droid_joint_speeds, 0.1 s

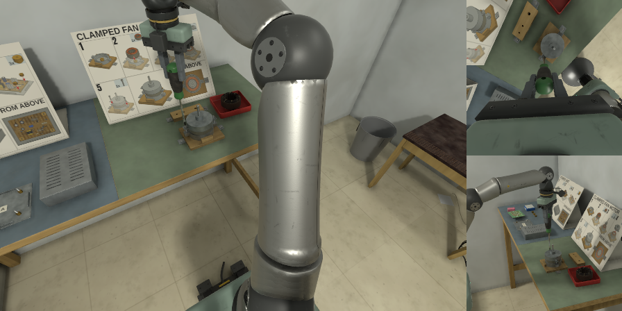R joints 36 28 53 69 -22 93 -120, 570 -28 238, 0 0 -100, -75 -67 0, 31. Torso joints 329. Base. Camera 2 112 539, 59 -33 -74, -48 -88 0

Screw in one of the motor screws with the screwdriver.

[0.00, 0.00, 0.00, 0.00, 0.00, 0.00, 0.00, 0.79, 0.000, 0.000, 0.000, 0.00]
